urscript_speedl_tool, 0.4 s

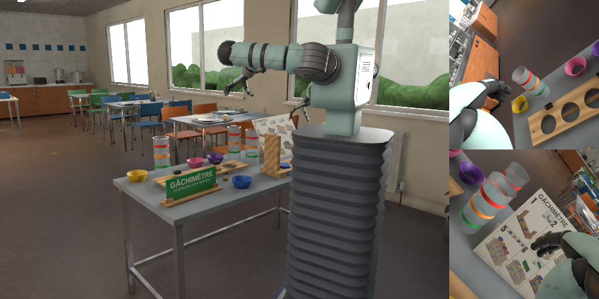R 437 317 1929, 3 100 2, -64 0 77, 81, tips 13 -23 96, 17 101 97, 4 102 98. L 69 151 1594, 0 100 0, 83 0 -56, 81, tips 12 31 88, 18 -110 89, 3 -111 91. Base. Camera 621, 0 25 97, 100 1 0

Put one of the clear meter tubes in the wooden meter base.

speedl(in_tool([-0.048, 0.004, 0.039, 0.11, 0.02, 0.03]), a=5) # right
rq_move(0) # right
set_thumb([0.000, 0.000, 0.000]) # right
set_index([0.000, 0.000, 0.000]) # right
set_middle([0.000, 0.000, 0.000]) # right
speedl(in_tool([0.000, 0.000, 0.000, 0.00, 0.00, 0.00]), a=5) # left
rq_move(0) # left
set_thumb([0.000, 0.000, 0.000]) # left
set_index([0.000, 0.000, 0.000]) # left
set_middle([0.000, 0.000, 0.000]) # left
set_base([0.000, 0.000, 0.000])
